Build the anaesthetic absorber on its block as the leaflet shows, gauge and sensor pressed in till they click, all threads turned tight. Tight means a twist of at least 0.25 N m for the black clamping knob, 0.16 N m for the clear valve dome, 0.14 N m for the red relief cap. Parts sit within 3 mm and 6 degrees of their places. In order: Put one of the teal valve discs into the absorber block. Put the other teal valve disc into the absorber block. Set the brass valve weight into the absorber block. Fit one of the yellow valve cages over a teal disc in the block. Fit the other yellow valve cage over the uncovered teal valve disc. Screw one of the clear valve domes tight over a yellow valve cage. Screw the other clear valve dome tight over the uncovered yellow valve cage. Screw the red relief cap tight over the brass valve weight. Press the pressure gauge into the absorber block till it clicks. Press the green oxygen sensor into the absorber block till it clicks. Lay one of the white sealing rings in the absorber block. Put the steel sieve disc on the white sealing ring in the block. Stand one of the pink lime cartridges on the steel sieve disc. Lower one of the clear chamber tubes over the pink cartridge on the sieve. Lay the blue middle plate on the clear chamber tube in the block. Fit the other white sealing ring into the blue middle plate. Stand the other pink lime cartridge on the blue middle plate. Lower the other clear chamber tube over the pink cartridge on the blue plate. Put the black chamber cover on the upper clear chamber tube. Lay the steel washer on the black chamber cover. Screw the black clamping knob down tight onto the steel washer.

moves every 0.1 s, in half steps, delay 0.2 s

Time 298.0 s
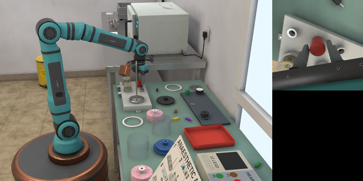C525 R510706711500600500568500427045

R498498501500370500500
R500498500500370500500
R500498500500370500500
R498498498500370498500
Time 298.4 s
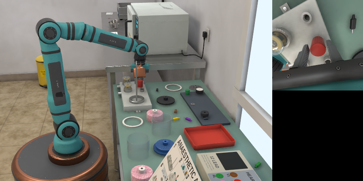C525 R510706712500600500600500494045

R498498499501370498500
R498496499501370498500
R499498499500370500500
R499498498500370500500
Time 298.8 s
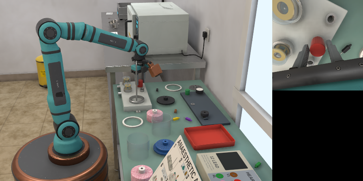C525 R510706712500600500574500568045

R497498499500370500500
R498496498502370500500
R498496500502370500500
R498498500502370500500
